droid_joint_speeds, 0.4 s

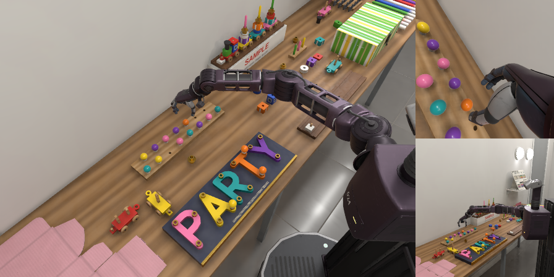R joints 72 58 -70 59 69 -53 18, 607 -457 97, 0 1 -100, 96 -27 -1, 53, tips 12 7 104, 20 72 105, 6 72 105, -8 34 55, -18 33 50. Torso joints 645. Base. Camera 486 366 994, 2 -61 -79, -100 -3 -1

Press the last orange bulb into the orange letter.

[-0.01, -0.02, 0.00, -0.03, 0.00, 0.01, -0.02, 0.34, 0.000, 0.000, 0.000, 0.000, 0.000, 0.000, 0.000, 0.000, 0.000, 0.000, 0.000, 0.000, 0.000, 0.000, 0.000, 0.000, 0.000, 0.000, 0.000]
